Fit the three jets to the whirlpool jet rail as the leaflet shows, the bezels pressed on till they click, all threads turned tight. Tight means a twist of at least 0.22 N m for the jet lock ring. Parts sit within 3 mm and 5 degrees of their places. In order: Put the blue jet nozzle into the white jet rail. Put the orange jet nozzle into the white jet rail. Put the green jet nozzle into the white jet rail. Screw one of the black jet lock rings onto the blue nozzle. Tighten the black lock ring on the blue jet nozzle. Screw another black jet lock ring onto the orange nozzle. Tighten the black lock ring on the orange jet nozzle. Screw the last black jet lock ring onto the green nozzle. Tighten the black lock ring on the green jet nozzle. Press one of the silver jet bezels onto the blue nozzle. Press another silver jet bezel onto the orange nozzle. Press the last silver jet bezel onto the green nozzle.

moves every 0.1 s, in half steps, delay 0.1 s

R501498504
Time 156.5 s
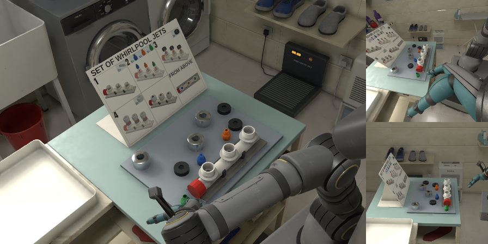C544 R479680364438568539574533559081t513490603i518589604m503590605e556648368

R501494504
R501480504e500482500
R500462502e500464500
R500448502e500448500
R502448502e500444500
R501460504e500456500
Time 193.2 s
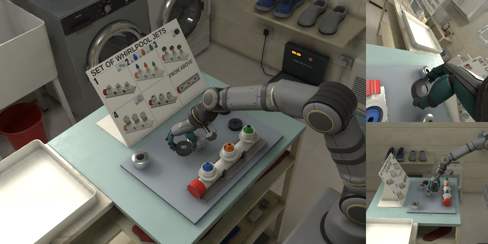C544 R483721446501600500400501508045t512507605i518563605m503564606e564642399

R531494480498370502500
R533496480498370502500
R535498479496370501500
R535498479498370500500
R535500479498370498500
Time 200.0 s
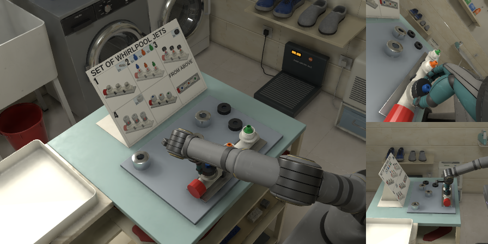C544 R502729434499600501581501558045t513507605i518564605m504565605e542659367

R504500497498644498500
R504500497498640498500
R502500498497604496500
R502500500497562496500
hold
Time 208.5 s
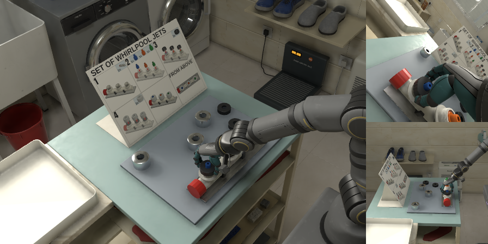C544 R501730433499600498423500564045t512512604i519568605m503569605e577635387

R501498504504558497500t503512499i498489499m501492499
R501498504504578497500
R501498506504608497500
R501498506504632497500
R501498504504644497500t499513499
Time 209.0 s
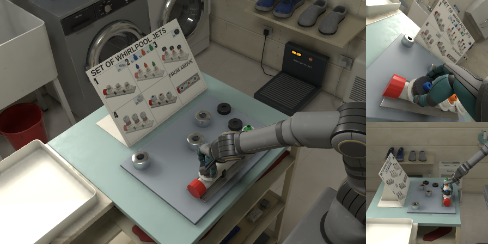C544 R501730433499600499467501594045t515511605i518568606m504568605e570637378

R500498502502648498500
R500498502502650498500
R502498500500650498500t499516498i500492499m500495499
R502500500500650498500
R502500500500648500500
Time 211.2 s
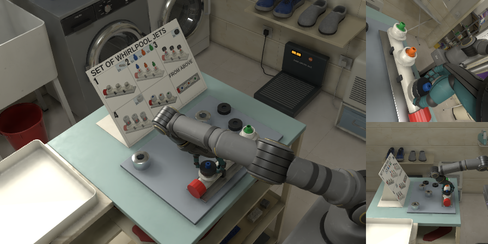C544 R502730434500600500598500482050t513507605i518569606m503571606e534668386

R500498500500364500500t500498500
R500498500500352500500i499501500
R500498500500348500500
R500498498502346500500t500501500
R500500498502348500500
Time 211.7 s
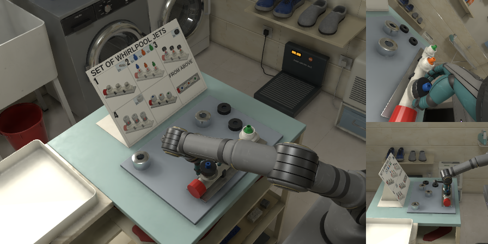C544 R501730434499600500577501564057t513504605i518574606m503573606e543656373

R500500498502348500500
R499502496500348500500
R499502496500350500500
R501502494500366500500
R501502496498384500500
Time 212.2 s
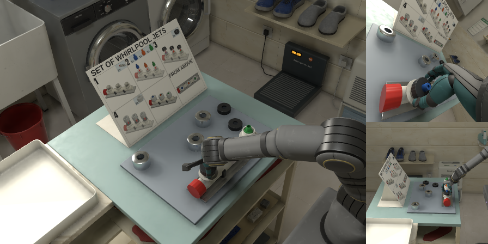C544 R501729434500600500484500599056t513505605i517574606m503574606e564640374

R501502496498398500500
R502498500498414502500
R502496502500428502500
R501494504501440504500
R501496504500446502500
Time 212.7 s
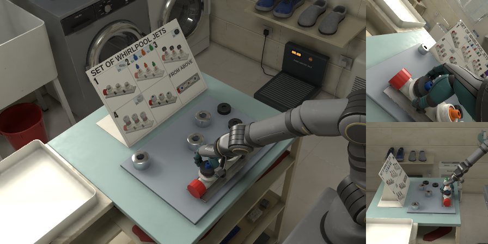C544 R501730432501600499424501565056t513505605i517574606m503574606e576636386

R501496504500446502500
R500498502500442500500
R500498502500424500500e504506542
R498498500500404502500
R498496502499384504500
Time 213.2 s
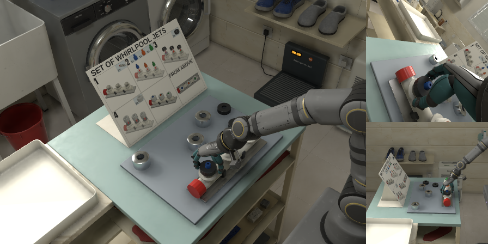C544 R502730433502600500405502531056t513505605i517574606m503574606e578636392

R498494502499368504500
R501496504498356502500
R505498503498350502500
R507502505498348500500
R507502505500348498500
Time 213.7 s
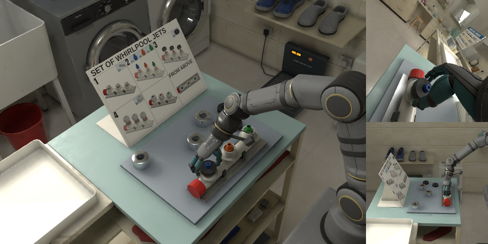C544 R501729432499600500422500438056t513505605i517574606m503574606e571644410

R505502505500348498500
R505502505502348498500
R505504507502350498500
R503504506502350498500
R501502506502374498500
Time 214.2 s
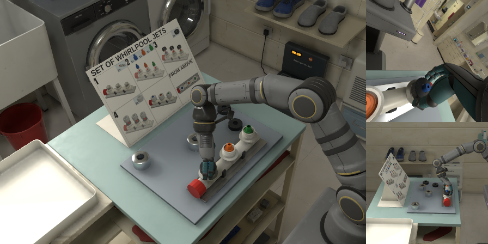C544 R502729433499600500514500401056t513505605i517574606m503574606e557658420

R501500504501418496500
hold
R502500502502486498500
hold
hold
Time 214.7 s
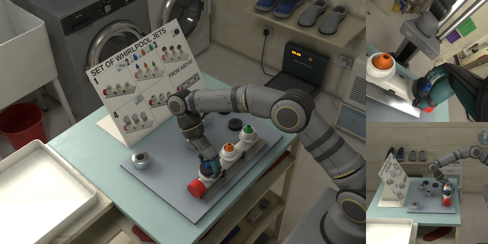C544 R502730434500600499557500418056t513505605i517574606m503574606e552663420

hold
R500500502500502500500t500502500i500499500m500497500
R500500502500506500500t500504500i500496500m500495500
R500500502500508500500m500495500
R502500500500510500500t500504500i500496500m500495500
R502498500500512500500t500504500i500496500m500495500
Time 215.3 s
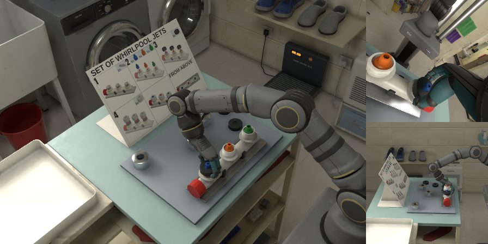C544 R502730434500600500555500416049t513508605i517570606m503569606e552663420

R502498500500518500500t500499500i500496500m500499500
R500498500500532500500i500495500
R500500500500550500500t500502500i500499500m500498500
R500500500500582500500t501508499i500496499m500496499
R500500500500614500500t501513499i500493499m500494499e555446490
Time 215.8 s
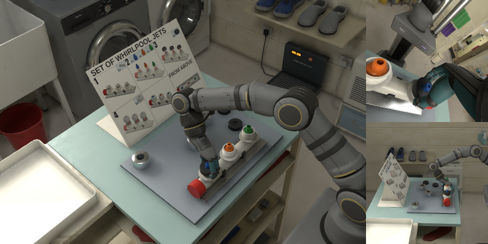C544 R502730433500600500537500407047t512508605i518567606m503568606e555660421

R500498500500636500500t501514499i500492499
R500498500500648500500t501515499i499490499m500493499
R500498500500650500500
R500498500500652500500
R500498500500650500500t500515498i500491499
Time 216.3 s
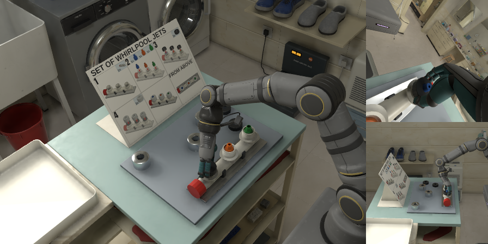C544 R501730433500600500448500415045t513509605i518566605m503566606e569646413

R500498502500650502500
R500500502500650502500
R500500502500646500500
R500500502500620500500
R502498502500590500500
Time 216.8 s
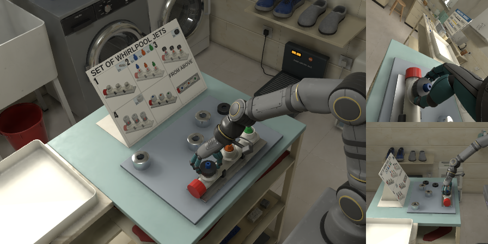C544 R501730433501600500400501501045t512510605i518566606m503567606e578637396

R502498502500566502500
R502500502502554500500
R500500502502550500500
R500500500500548500500
R500500500500550500500
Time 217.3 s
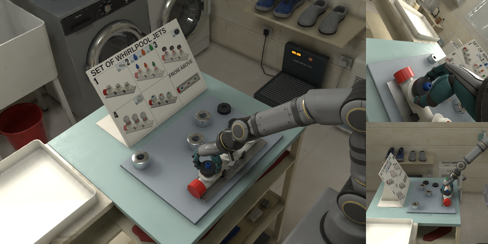C544 R501730433500600500411500546045t512511604i519567606m503568606e579635390

R500500502500552500500e481502463
R500500502502552498500t502513499i499489498m500491498
R500498502502554498500
R501498504504554497500
R501498504504574497500
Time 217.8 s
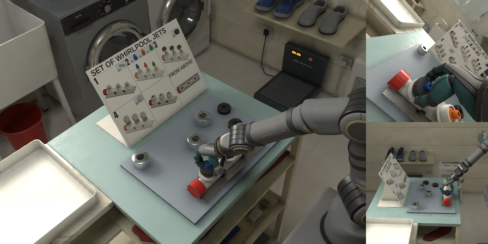C544 R501730433499600498433501574044t512511605i518567605m503568606e575636384

R501498504504600497500
R501498504504628497500
R501498504504642497500
R500498502504648497500
R502498502502650498500
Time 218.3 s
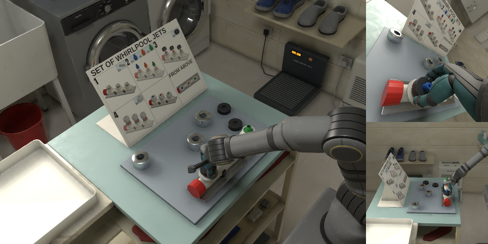C544 R501730434499600500502500600044t514509605i518566605m503566606e560643375

R502498502500650498500t499515498i499492499m501494499
R502498502500650500500
R502498500500648500500
R502498500500648498500
R504500499498648498500
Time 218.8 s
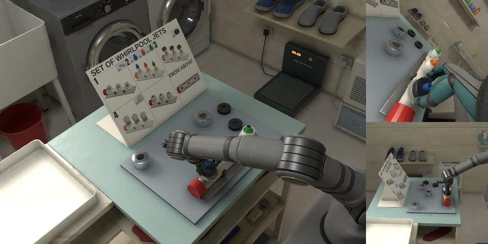C544 R501730434499600501582500558045t511509605i518566605m504567606e543656376

R504500499498648498500t504514498i499491499m500492498
R504498497498622498500t508514499
R502498502498578498500
Rt513514499
hold
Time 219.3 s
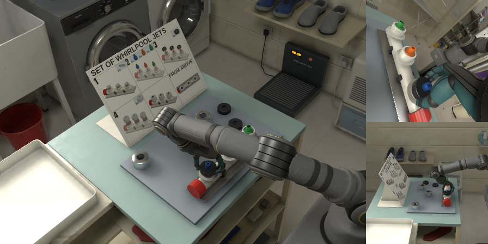C544 R502730434501600500595499470044t507510604i519566606m504566606e534668390

hold
Rt512515498m499493498
Rt508510499i499493499m499495499
R500498502t502503500i500498500m500499500
R500496502t499500500i500501500m501501500
R500494502t499499500i500501500m501501500
R500490502500496502500t500498500i500502500m500502500
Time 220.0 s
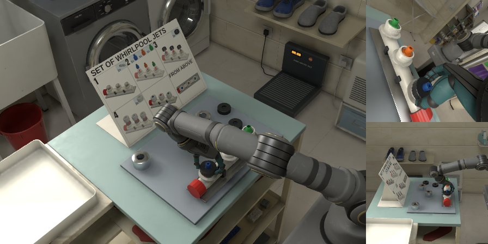C544 R502730434501600500595499468047t508508604i519568606m504568606e535668391

R502480502500472502500t500498500i500502500m500502500
R503470504500444500500t501494500i500507500m500507500
R505460507500414500500t503490500i499512499m500511499
R507456519502394500500t504489500i499512499m499512499
R517456540502382500500i499508500
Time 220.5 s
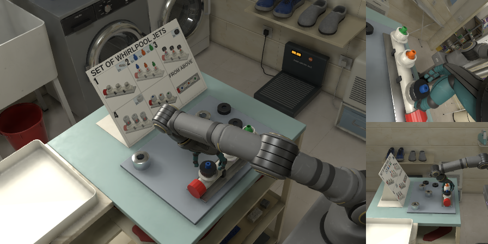C544 R502726434500600500600500490060t509502604i519575606m504575606e536665387

R528462566502378500500t502497500m499504500
R539476593500384498500
R547492613500392498500t501500500
R551502625500398500500
R554506630502400500500
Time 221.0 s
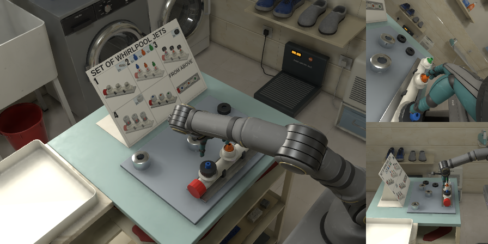C544 R507720447500600500577500564076t512495604i518583606m503583605e547651381

R556506630502400502500
R556508632502400502500
R554508630500402502500
R554508630500402502500
R550512621502406502500
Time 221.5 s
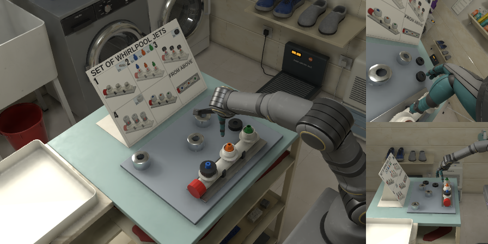C544 R519722475500600498513502599076t512495604i518583606m503583605e561642393

R549514613502410502500
R542532596505426503500
R532554577505450503500
R521570551503472504500
R511572528
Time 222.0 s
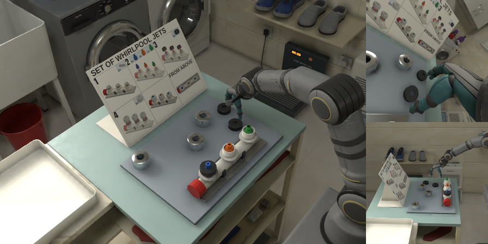C544 R526727493501600499464501593076t512495604i518583606m503583605e569643408

R506556511
R503534504
hold
hold
hold
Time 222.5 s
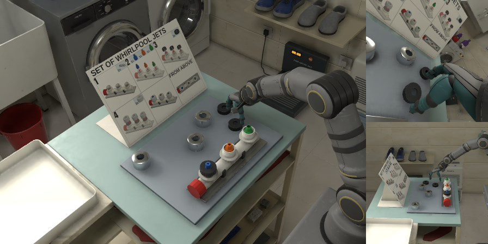C544 R528737496500600500459500591076t512495604i518583606m503583605e570647415

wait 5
R498498500
hold
hold
hold
R500502502t500502500m500499500
R500518502t500506500i500496500m500495500
R500536500t500506500
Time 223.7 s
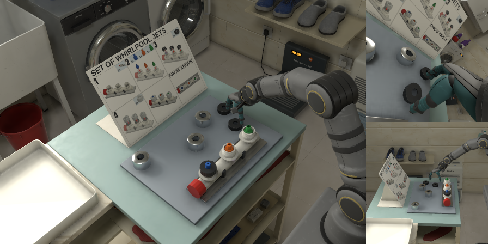C544 R527737496500600500459500591074t512496604i518583606m503583605e569647415

R500548500t500506500i500496500m500495500
R502550500t500506500i500496500m500495500
R500544500t500506500i500496500m500495500
R502538500t500506500i500496500m500495500
R500526500t500505500i500496500m500495500
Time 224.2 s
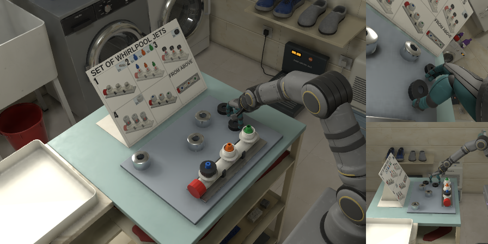C544 R528745496500600500459500591058t512505604i518576606m503575605e568650418

Rt500505500i500496500m500495500
Rt500505500i500496500m500495500
Rt500505500i500496500m500495500
Rt500499500i500496500m500501500
Ri500496500m500501500
Rt500502500i500499500m500499500
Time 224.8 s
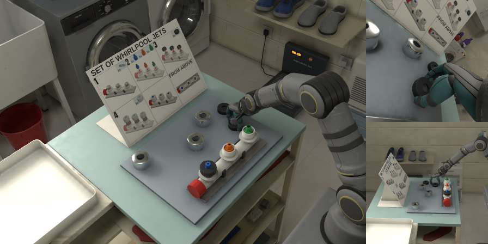C544 R527748496500600500459500591048t512510604i518569606m503570605e567651419

R502494500t501509500i500497500m500496500
R502468500t501514499i500494499m500495499
R500432502t501515498i500492499m500495499
R500394502i500491499m500494499
R500372498500498500500t501514498m500493499e521458447
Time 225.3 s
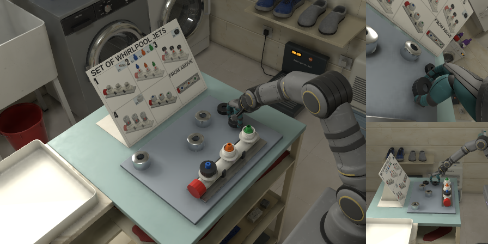C544 R528742496500600500459500591045t513512604i518568605m503569605e568649418

R498372488500482500500
R495386474500460500500
R494420465500428498500
R493448459500400500500
R489472453500378500500
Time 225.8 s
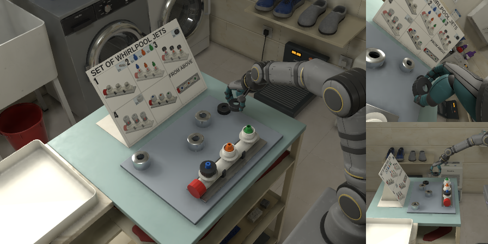C544 R527720491501600500433501574044t513512604i518568605m503569605e579641410

R488484447498366502500
R487492441499362504500
R487494439499360504500
R487496439499360504500
R487498441498360502500
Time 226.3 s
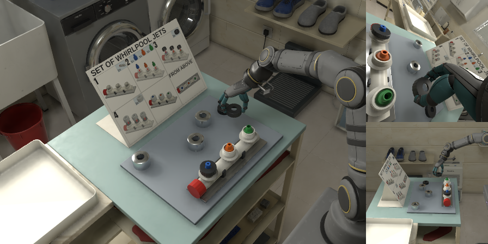C544 R525718481501600500400501501044t513512604i518568605m503569605e586644418

R489498439498360500500
R489500439498360500500
R489500439498360500500t499514498m501494499
R489500439498360498500
R489500439498362498500
